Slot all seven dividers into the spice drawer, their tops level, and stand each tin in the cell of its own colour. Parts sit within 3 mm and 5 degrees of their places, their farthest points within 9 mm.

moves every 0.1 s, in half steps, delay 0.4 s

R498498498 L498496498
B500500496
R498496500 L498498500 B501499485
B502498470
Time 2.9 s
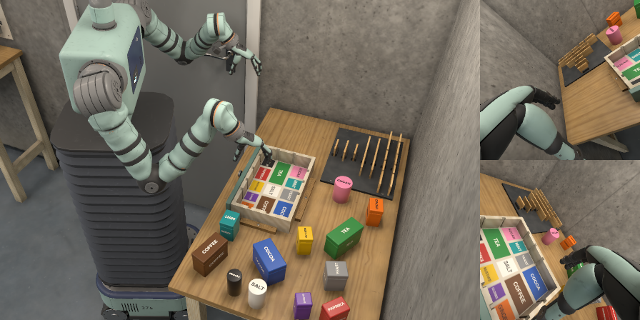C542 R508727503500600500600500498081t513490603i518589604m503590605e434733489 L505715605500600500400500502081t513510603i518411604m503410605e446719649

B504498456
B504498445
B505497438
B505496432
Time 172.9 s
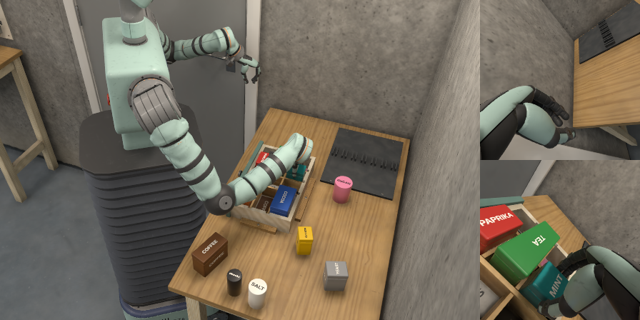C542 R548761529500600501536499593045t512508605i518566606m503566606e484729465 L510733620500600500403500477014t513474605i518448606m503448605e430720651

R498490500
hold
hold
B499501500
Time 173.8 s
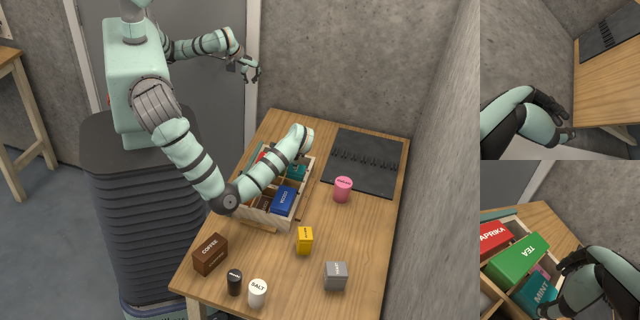C542 R548752529500600501536499593056t512505605i518573606m503573606e487727463 L510733620500600500403500477014t513474605i518448606m503448605e430720651

hold
hold
hold
hold
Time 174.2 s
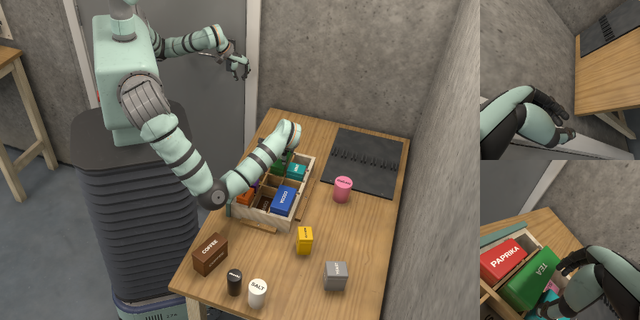C542 R539752535500600501535499594056t512505605i518573606m503573606e477727468 L501733625500600500403500476014t513474605i518448606m503448605e419719656

hold
hold
hold
hold
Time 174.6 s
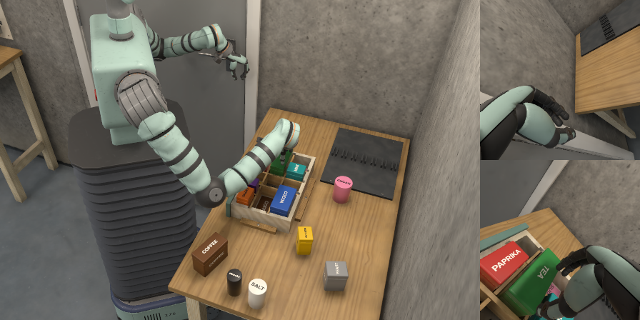C542 R539753536499600501535499594056t512505605i518573606m503573606e477727469 L501733626499600500403500476014t513474605i518448606m503448605e419720656

hold
hold
R498486498e518468471 L496486499e500478512
R494468501e534426446 L494470499e500448524
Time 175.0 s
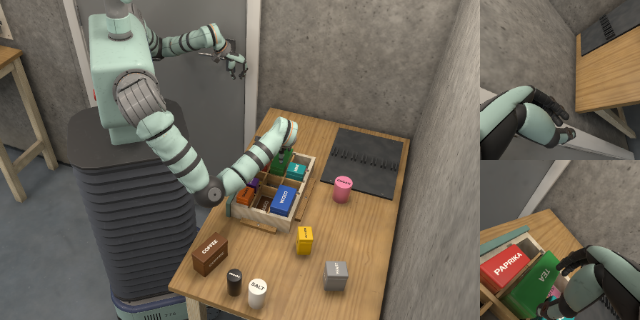C542 R537752537500600501535499594056t512505605i518573606m503573606e477727469 L498733627500600500403500476014t513474605i518448606m503448605e418720657

R496458499e536404448 L496460499e500430524
R498464498e532404459 L498462498e499430522
R498478498e528422469 L500474500e501444520
Re521450478 L500490500e503466518
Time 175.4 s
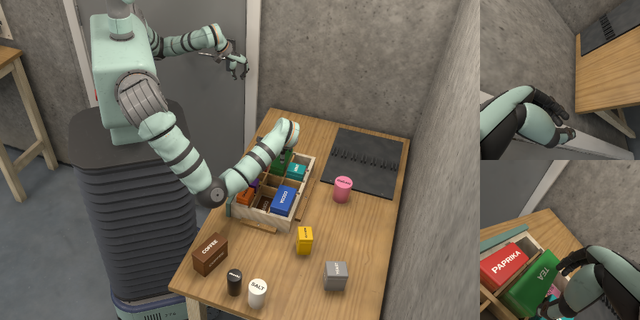C542 R538752536500600501535500594056t512505605i518573606m503573606e479724467 L499732627500600500403500475014t513474605i518448606m503448605e419718658

R500498498 Le502486510
hold
hold
hold
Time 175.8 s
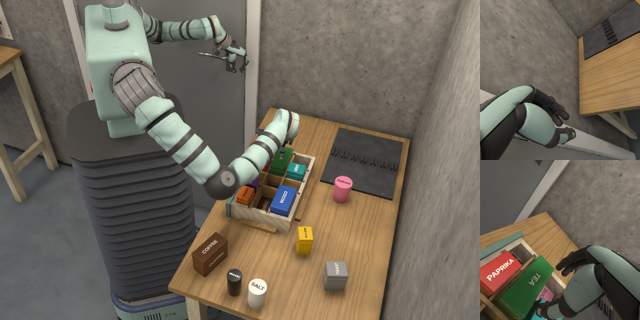C542 R537744537500600500535500594056t512505605i518573606m503573606e486704457 L499725627500600500403500475014t513474605i518448606m503448605e419703663

R503496479t500496500i500505500m500505500
R509498456500504500500t500491500i500509500m500509500
R518502432500510500500
R523504413500516500500
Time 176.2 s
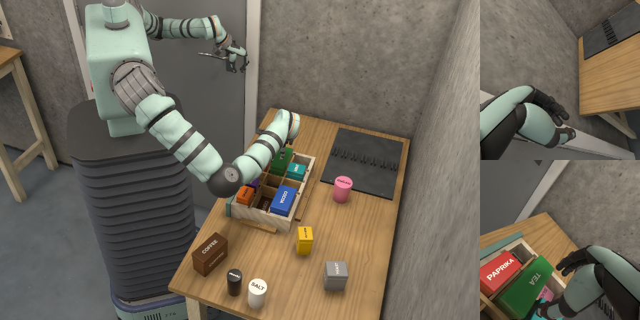C542 R538745536500600501535500594056t512505605i518573606m503573606e487702456 L499725627500600500403500476014t513474605i518448606m503448605e419701664

R524502405500526500500
R523504401500536500500
R525504401500540498500
R525504403498540498500
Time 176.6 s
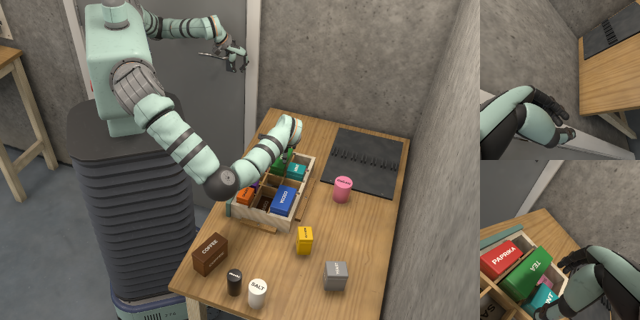C542 R540745527500600501538500592070t512498605i518581606m503581606e485700450 L499725627500600500403500476014t513474605i518448606m503448605e419701664

R525504403498542500500
R525502403500542500500
R525502403500540500500
R524504405498540500500e477496481
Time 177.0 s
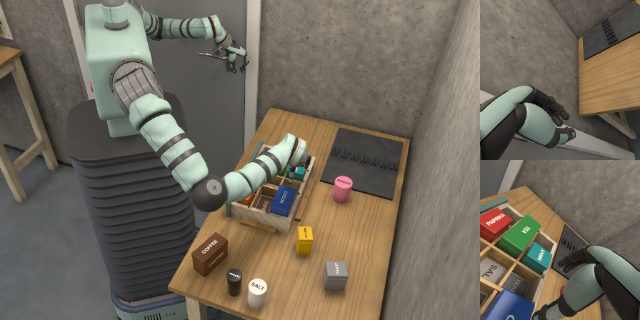C542 R546746506500600501560499580074t512496605i518582606m503582606e477697439 L499725627500600500403500476014t513474605i518448606m503448605e419701664

R524504405498542498500
R523504403498542498500
R525502403498542500500
R526502405498542500500
